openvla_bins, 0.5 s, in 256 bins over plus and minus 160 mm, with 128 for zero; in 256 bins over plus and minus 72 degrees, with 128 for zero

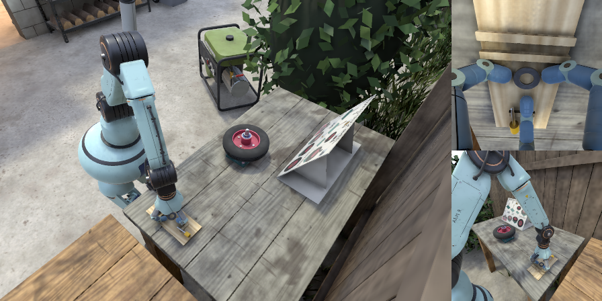R -192 240 1009, -2 68 73, 92 -28 28, 40, tips 0 -28 132, 24 14 132, -24 14 132. Base. Camera 1769, 2 -67 -74

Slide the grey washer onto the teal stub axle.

128 129 129 128 128 128 55 128 132 128 125 126 128 131 126 128 128 128 128
